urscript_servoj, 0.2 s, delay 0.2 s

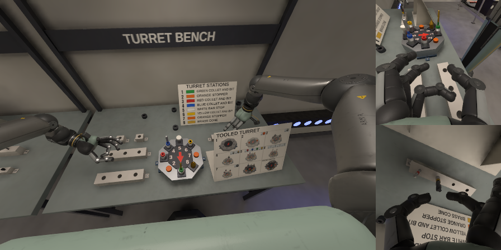R joints 96 40 -125 69 -62 17 1, 611 -371 131, -2 4 -100, -50 86 4, 28, tips 0 -23 129, 23 102 129, 0 22 131, -23 103 129. L joints 89 64 -120 77 -58 69 90, 446 329 198, -22 -86 -47, -97 26 -1, 36, tips 0 28 145, 23 -51 147, 0 -26 146, -23 22 97. Torso joints 851. Base. Head -5 50. Camera 133 -6 753, 64 -6 -77, -9 -100 0
servoj([1.6785, 0.6943, -2.1793, 1.2022, -1.0786, 0.3042, 0.0223]) # right
rq_move(199) # right
set_thumb([0.000, -0.023, 0.129]) # right
set_index([0.023, 0.102, 0.129]) # right
set_middle([0.000, 0.022, 0.131]) # right
set_ring([-0.023, 0.103, 0.129]) # right
servoj([1.5482, 1.1153, -2.1026, 1.3402, -1.0176, 1.1959, 1.5651]) # left
rq_move(181) # left
set_thumb([0.000, 0.028, 0.145]) # left
set_index([0.023, -0.051, 0.147]) # left
set_middle([0.000, -0.026, 0.146]) # left
set_ring([-0.023, 0.022, 0.097]) # left
set_torso([0.851])
set_base([0.000, 0.000, 0.0000])
set_head([-0.0857, 0.8725])

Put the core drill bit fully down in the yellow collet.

servoj([1.6492, 0.6794, -2.1794, 1.1808, -1.0578, 0.3003, 0.0154]) # right
rq_move(206) # right
set_thumb([0.000, -0.021, 0.129]) # right
set_index([0.023, 0.102, 0.130]) # right
set_middle([0.000, 0.020, 0.131]) # right
set_ring([-0.023, 0.102, 0.129]) # right
servoj([1.5483, 1.1142, -2.1031, 1.3386, -1.0179, 1.1969, 1.5650]) # left
rq_move(182) # left
set_thumb([0.000, 0.028, 0.144]) # left
set_head([-0.0841, 0.8725])
